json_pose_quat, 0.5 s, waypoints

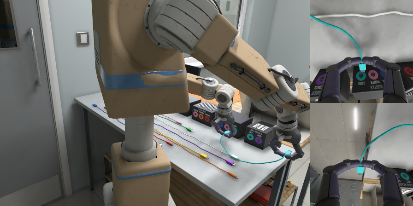R 535 -118 873, 27 8 -96, -42 91 -4, 1, tips 0 -10 130, 0 8 130. L 451 150 833, 23 17 -96, -41 91 6, 1, tips 0 10 130, 0 -7 130. Base. Camera -161 -703 1373, 28 89 -36, 96 -29 2
{"right": {"position": [0.535, -0.118, 0.873], "rotation": [0.145, -0.217, 0.965, 0.010], "gripper": 0.001, "thumb": [0.000, -0.010, 0.130], "index": [0.000, 0.008, 0.130]}, "left": {"position": [0.451, 0.150, 0.833], "rotation": [0.134, -0.203, 0.968, 0.059], "gripper": 0.001, "thumb": [0.000, 0.010, 0.130], "index": [0.000, -0.007, 0.130]}, "base": [0.000, 0.000, 0.000]}

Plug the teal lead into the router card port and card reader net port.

{"right": {"position": [0.535, -0.118, 0.874], "gripper": 0.000, "thumb": [0.000, -0.005, 0.127], "index": [0.000, 0.000, 0.126]}, "left": {"position": [0.460, 0.150, 0.833], "rotation": [0.134, -0.199, 0.969, 0.059], "thumb": [0.000, 0.006, 0.127], "index": [0.000, 0.000, 0.126]}}
